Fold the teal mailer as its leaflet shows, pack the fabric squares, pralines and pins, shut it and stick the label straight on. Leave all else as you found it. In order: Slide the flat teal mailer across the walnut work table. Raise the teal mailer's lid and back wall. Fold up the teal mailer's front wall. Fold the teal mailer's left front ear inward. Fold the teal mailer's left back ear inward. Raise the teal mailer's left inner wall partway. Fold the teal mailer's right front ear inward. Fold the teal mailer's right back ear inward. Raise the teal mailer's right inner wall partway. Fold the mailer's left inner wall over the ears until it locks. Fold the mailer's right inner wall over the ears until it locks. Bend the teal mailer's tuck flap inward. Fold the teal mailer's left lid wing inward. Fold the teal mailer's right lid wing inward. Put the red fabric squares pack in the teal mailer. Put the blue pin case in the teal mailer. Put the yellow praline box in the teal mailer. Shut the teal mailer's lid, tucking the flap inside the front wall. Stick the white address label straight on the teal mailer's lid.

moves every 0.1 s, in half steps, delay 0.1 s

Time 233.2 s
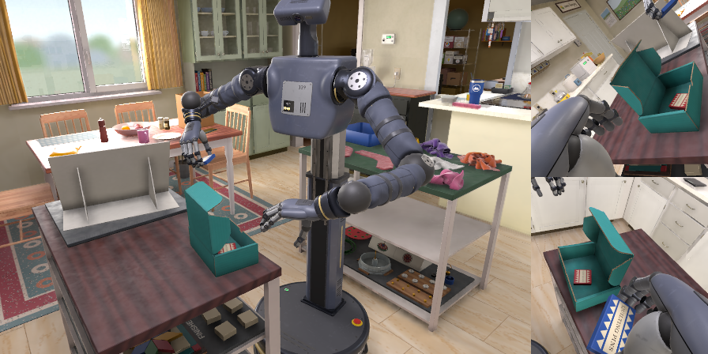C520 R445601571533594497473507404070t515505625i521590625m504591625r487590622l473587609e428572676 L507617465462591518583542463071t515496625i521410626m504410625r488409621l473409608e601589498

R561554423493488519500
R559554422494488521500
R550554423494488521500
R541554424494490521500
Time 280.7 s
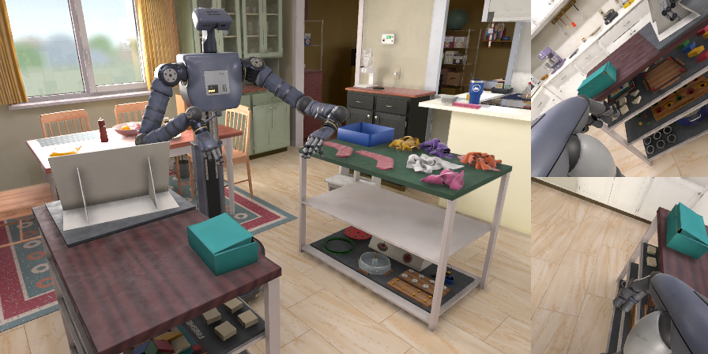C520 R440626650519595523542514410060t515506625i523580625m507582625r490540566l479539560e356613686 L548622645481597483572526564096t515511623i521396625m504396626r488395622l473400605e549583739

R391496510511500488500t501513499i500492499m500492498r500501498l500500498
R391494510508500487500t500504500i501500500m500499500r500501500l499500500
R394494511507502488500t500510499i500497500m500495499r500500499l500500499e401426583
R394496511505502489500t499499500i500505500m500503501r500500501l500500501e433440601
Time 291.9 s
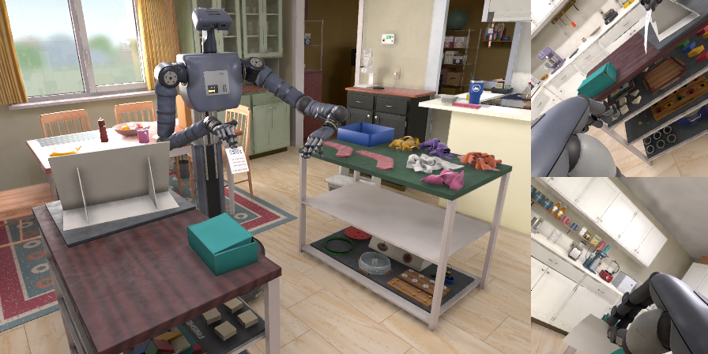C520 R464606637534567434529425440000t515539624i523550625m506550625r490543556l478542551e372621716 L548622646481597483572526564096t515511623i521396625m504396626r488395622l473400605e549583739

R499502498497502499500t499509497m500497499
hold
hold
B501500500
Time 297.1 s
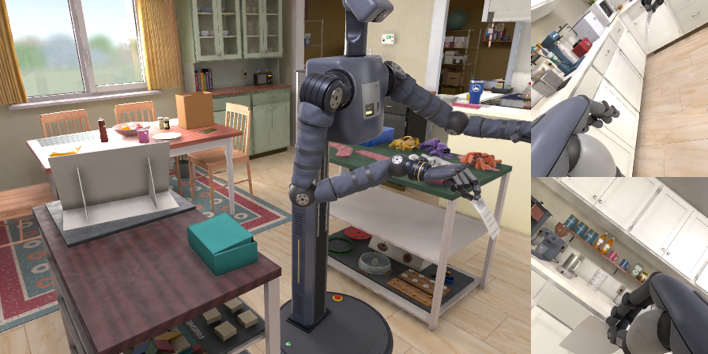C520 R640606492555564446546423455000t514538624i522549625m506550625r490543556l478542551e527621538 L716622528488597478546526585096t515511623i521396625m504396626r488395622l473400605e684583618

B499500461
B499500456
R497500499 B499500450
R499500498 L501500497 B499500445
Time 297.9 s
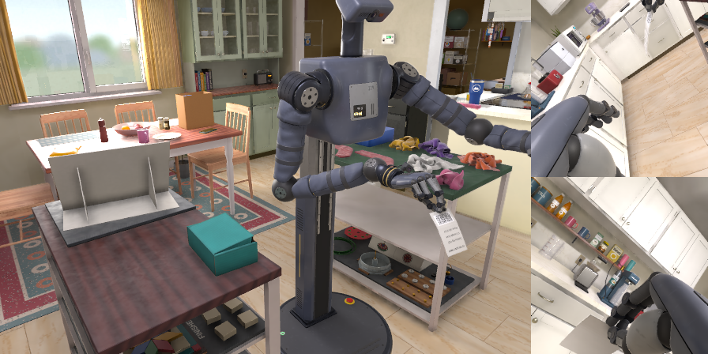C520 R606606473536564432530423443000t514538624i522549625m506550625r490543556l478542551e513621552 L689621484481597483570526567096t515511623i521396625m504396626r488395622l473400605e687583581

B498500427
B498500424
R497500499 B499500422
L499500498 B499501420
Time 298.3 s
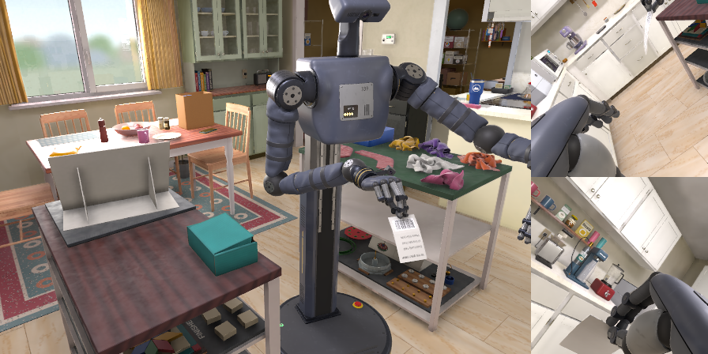C520 R578606467519564426516423438000t514538624i522549625m506550625r490543556l478542551e506621564 L662622459478597487583525549096t515511623i521396625m504396626r488395622l473400605e682583555

B498501418
B498501416
R499498503500502500500 B499501416
B499501416
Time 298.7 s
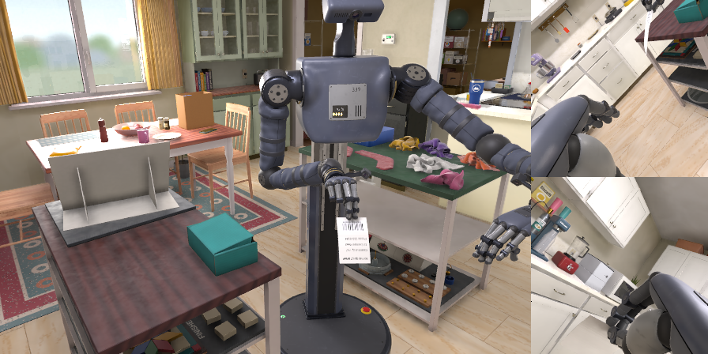C520 R547606468500564423500423436000t514538624i522549625m506550625r490543556l478542551e502621580 L625622439475597493593525526096t515511623i521396625m504396626r488395622l473400605e669583526

B498501416
B498501416
B498501417
B499501418
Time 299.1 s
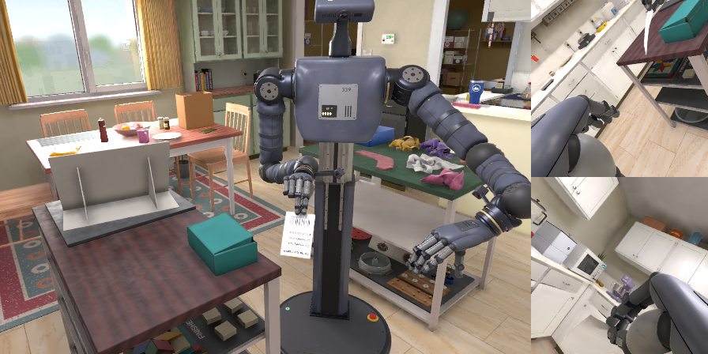C520 R516606477480564426483423438000t514538624i522549625m506550625r490543556l478542551e502621597 L585622429475597500597525501096t515511623i521396625m504396626r488395622l473400605e649583502

B499501420
B499501422
B499501425
B499501427
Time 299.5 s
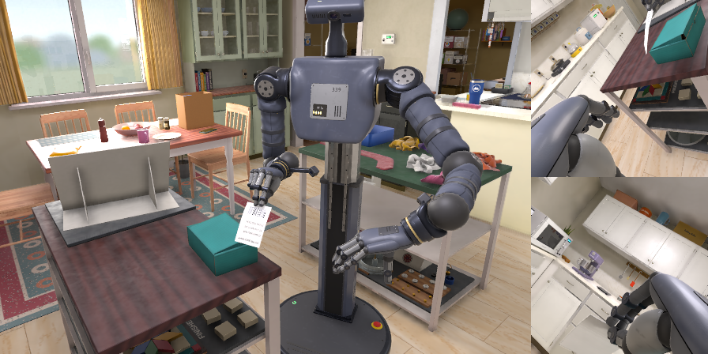C520 R490606492462564433468423444000t514538624i522549625m506550625r490543556l478542551e506621612 L545622429475597506594525478096t515511623i521396625m504396626r488395622l473400605e625583484

B499501430
B499501434
B499501438
L503500501 B499501442
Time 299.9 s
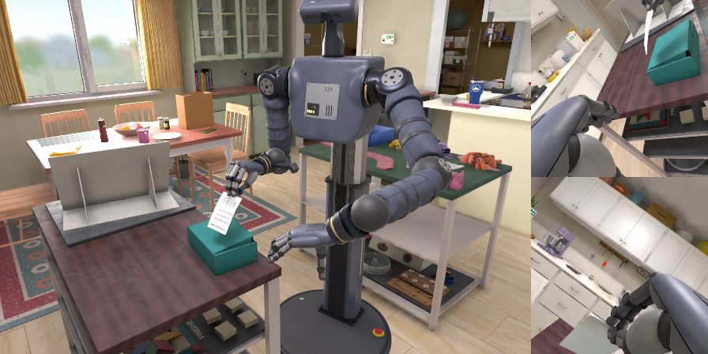C520 R471606510449564443457423452000t514538624i522549625m506550625r490543556l478542551e512621625 L511622437477597511587525458096t515511623i521396625m504396626r488395622l473400605e601583474

R502500499 B499501446
B500501451
B500501455
B500501460
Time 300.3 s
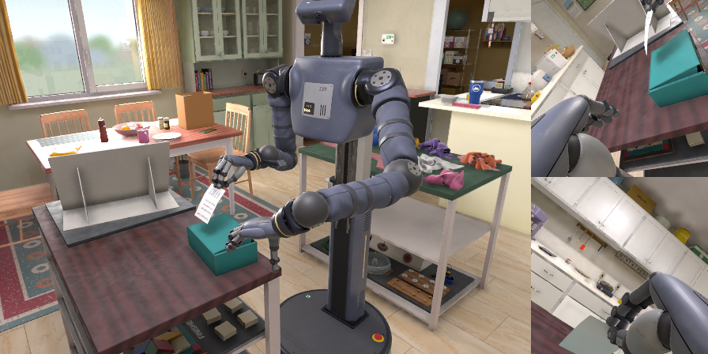C520 R460606526441564452450423459000t514538624i522549625m506550625r490543556l478542551e519621633 L488622448479597515580525445096t515511623i521396625m504396626r488395622l473400605e581583469

L502500499 B500501466
B500501472
B500501477
R502500499 B500501482
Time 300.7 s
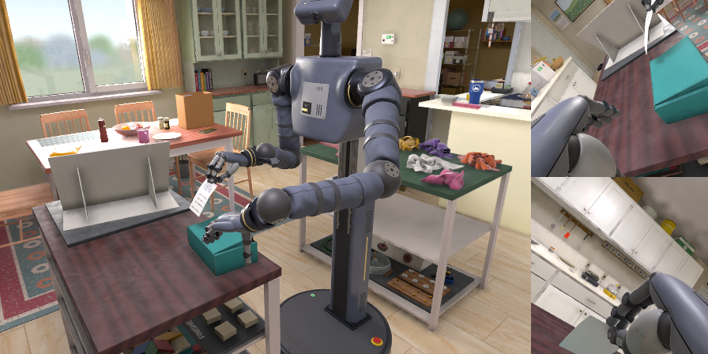C520 R454606537436564458446423465000t514538624i522549625m506550625r490543556l478542551e524621638 L474622456481597517574525437096t515511623i521396625m504396626r488395622l473400605e568583468

R502500499500498500500 L502500499 B500501488
B500501494
hold
hold
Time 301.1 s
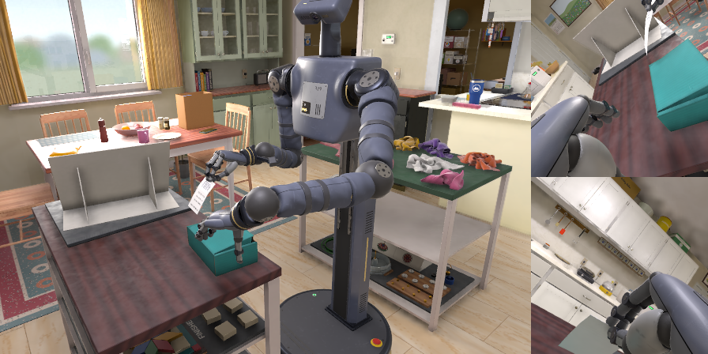C520 R453606541435564459446423466000t514538624i522549625m506550625r490543556l478542551e525621640 L470622459481597517572525435096t515511623i521396625m504396626r488395622l473400605e563583468

R502502496 Lt500498501i500501501l499499500 B500500500
R510510479e484502491 Lt500489501i500512501m500509500r500509500l500509504
R518518462499500498500e466504485 Lt500487501i500514501m500511500r500512500l500511504
R519522453499502498500e457504478 Lt500488500m500511500r500511500
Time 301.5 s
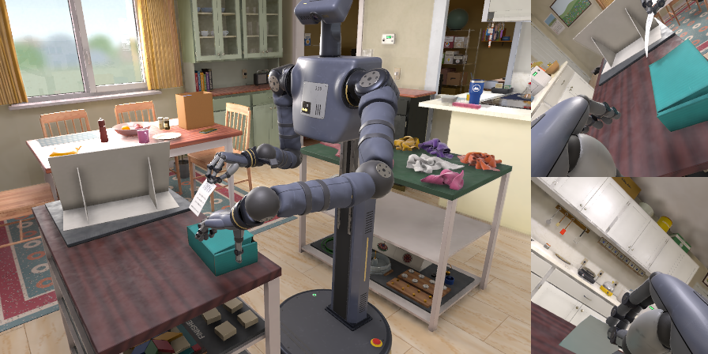C520 R454608537435564459446423466000t514538624i522549625m506550625r490543556l478542551e524621639 L470622459481597517572525435088t515504625i521403626m504400626r488400622l472404607e563583468

R520522451497502499500t500509498m500497499e456504474 L498502504t499490500i500508499m500511500r500511500l500511501
R521522452e455502472 L488506532496504498500t499489500i500510500m500512500r500512500l500513500
R520524455499500498500e454500471 L479512562494510494500t500487500i500511500m500512500r500511500l500506500
R515530466t500508497m500495497e463498477 L474514575493510493500t500489500i500512500m500512500r500512500l500505500
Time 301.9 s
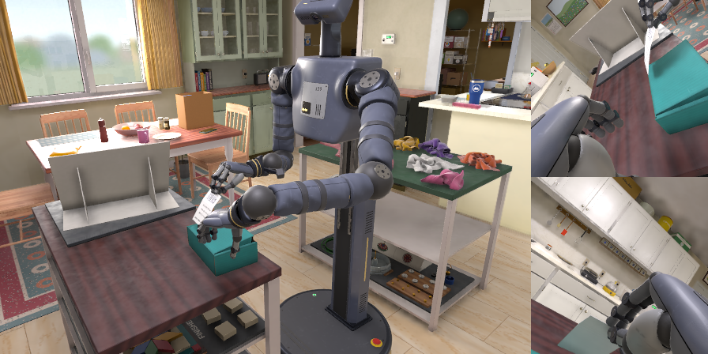C520 R459613527435564459445423468000t514539624i522549625m506551626r490543556l478542551e515622633 L468623463483597516570523433060t515491625i521416626m504415626r488415622l473420609e563584469

R510538476499500498500e482498483 L472516577491510494500t500492500i500504500m500505500r500505500
R506532487e496498493 L472516577491512494500t500498500i500504500m500506500r500505500
R505524497e502500499 L474516575494510494500t500501500m500501500
R512522504e504500509 L475514574494510494500t501496499i500505499m500503499
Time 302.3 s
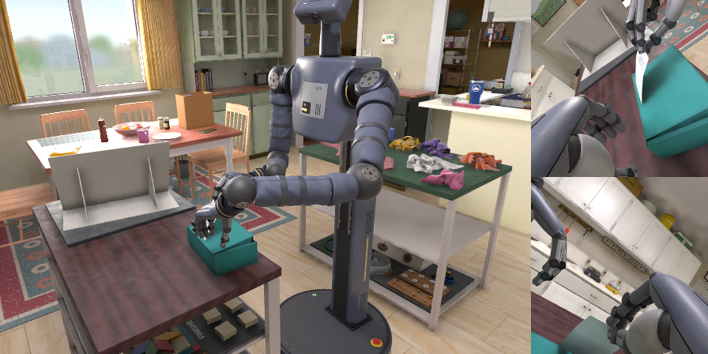C520 R461619522435564459444423468000t514538624i522549625m507550625r490543556l478542551e510622630 L462626480489599511565515426043t515482625i521424626m504424626r488423622l473423609e558586472

R519526511503498501500 L474516575491510494500t500500499i500501500m500501500
R522528514504498502500 L472514577491510494500t500499500
R521530513 L475516577493510493500
R519532511 L475516574494512494500
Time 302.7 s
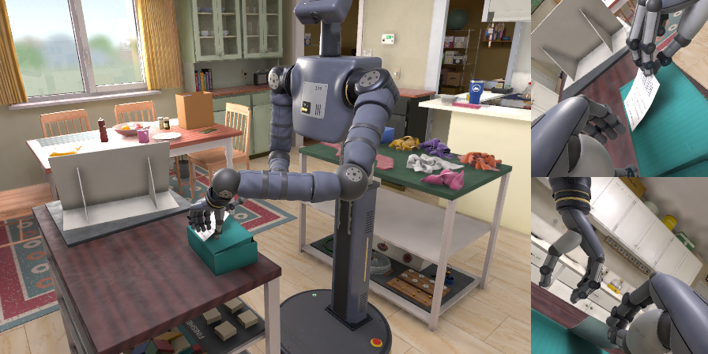C520 R465625524435564459445423466000t514538624i522549625m507550625r490543556l478542551e511622633 L457630496495600506560508421041t515481624i521426626m504425626r488425622l473423609e550588477

R517532511 L474516573492512496500
R514534510 L472516574491510494500
R513534508 L476514572494510494500
R508520504 L486508543496506498500
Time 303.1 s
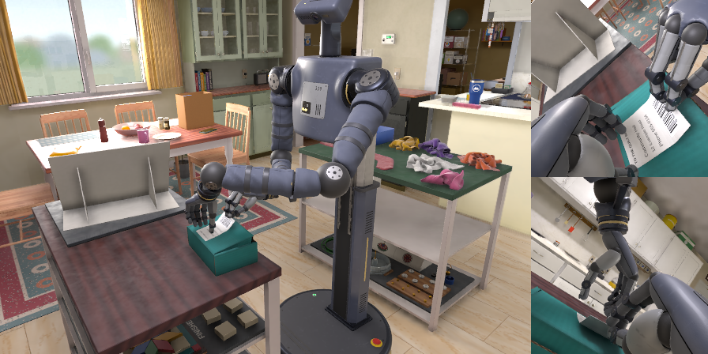C520 R468633526435564459445423466000t514538624i522549625m507550625r490543556l478542551e513622636 L451634513500600500553500415041t515481625i521426626m504425626r488425622l473423609e540589483

L494502513
L500500500500500500500
hold
hold
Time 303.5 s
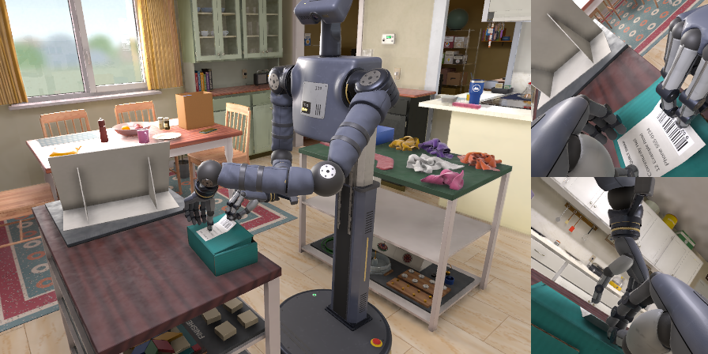C520 R469635527435564459445423466000t514538624i522549625m507550625r490543556l478542551e514622636 L450635516501600499552499415041t515481625i521426626m504425626r488425622l473423609e537589486

hold
L500516500
L501530497
L499528498
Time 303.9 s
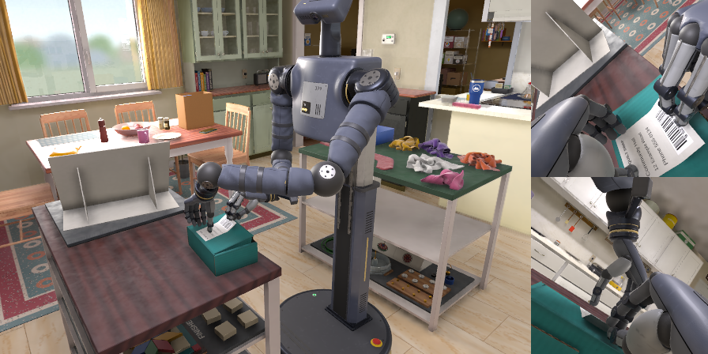C520 R469634527435564459445423467000t514538624i522549625m507550625r490543556l478542551e514622636 L450637516501600499552499414041t515481625i521426626m504425626r488425622l473423609e537589487

R501504502 L499520498
R502512503 L500520500
R504516502 L502522499
R506516501t501510497m499496498 L502518499
